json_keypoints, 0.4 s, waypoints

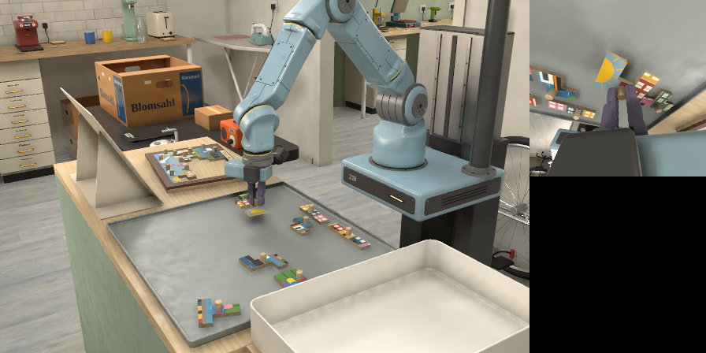R 571 90 914, 0 -1 -100, 58 -82 0, 10. Base. Camera 1135 1109 1417, -46 -81 -36, -86 50 -2
{"arm": {"points": [571.5, 90.7, 1033.9, 562.6, 102.5, 913.8, 580.1, 77.7, 913.9]}, "base": [0.0, 0.0, 0.000]}

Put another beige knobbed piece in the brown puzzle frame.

{"arm": {"points": [583.8, 11.2, 1064.3, 581.4, 20.5, 944.3, 585.5, 0.9, 944.3]}, "base": [0.0, -0.1, 0.000]}
